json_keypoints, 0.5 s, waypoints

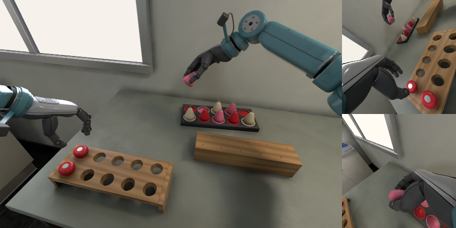R 650 -221 204, -22 72 -66, 95 -1 -33, 32, tips 15 21 124, 21 68 126, 4 68 125. L 562 143 123, 1 0 -100, -59 81 -1, 45, tips 15 -16 124, 24 -77 125, 6 -77 125. Base. Head -16 38. Camera 191 -24 441, 76 -22 -61, -28 -96 0
{"right": {"points": [675.7, -307.1, 283.5, 624.9, -220.5, 212.8, 674.4, -221.1, 195.8], "thumb": [15.4, 20.6, 124.4], "index": [21.3, 67.8, 125.6], "middle": [4.2, 68.1, 125.5]}, "left": {"points": [561.2, 143.5, 242.7, 542.7, 169.6, 122.5, 581.0, 116.6, 122.9], "thumb": [14.7, -16.4, 124.1], "index": [23.9, -76.5, 125.3], "middle": [6.1, -77.0, 125.3]}, "base": [0.0, 0.0, 0.000], "head": [-0.281, 0.662]}

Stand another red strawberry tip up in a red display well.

{"right": {"points": [693.8, -312.4, 280.6, 661.4, -279.9, 168.2, 698.4, -276.6, 164.7], "thumb": [16.3, 33.3, 122.3], "index": [20.3, 60.2, 123.4], "middle": [3.8, 62.9, 124.4]}, "left": {"points": [561.2, 143.4, 242.8, 542.7, 169.4, 122.6, 581.0, 116.5, 123.0], "thumb": [14.9, -15.9, 124.1], "index": [23.9, -76.2, 125.3], "middle": [6.1, -77.1, 125.3]}, "base": [0.1, 0.0, 0.000], "head": [-0.283, 0.660]}
